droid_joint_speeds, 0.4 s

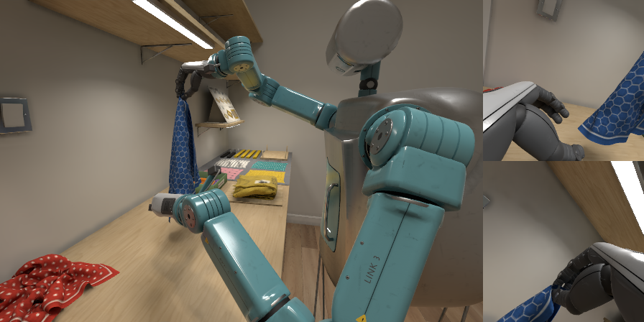R joints 120 16 -79 99 37 -113 83, 579 -88 1250, 53 -22 -82, 76 -31 57, 0, tips 16 41 122, 21 55 125, 4 56 124. L joints 26 28 -21 120 41 -51 67, 528 80 967, 17 -87 -46, -98 -17 -5, 47, tips 15 -16 124, 21 -78 125, 4 -78 125. Torso joints 269. Base. Camera 251 617 1220, 19 -96 -22, -98 -20 1

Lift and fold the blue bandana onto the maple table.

[0.09, -0.19, -0.24, -0.35, 0.03, 0.04, 0.12, 1.00, 0.000, 0.000, 0.000, 0.000, 0.000, 0.000, 0.000, 0.000, 0.000, -0.28, -0.47, -0.05, 0.26, -0.99, -0.23, 0.39, 0.51, 0.000, 0.000, 0.000, 0.000, 0.000, 0.000, 0.000, 0.000, 0.000, 0.005, 0.000, 0.000, 0.000]
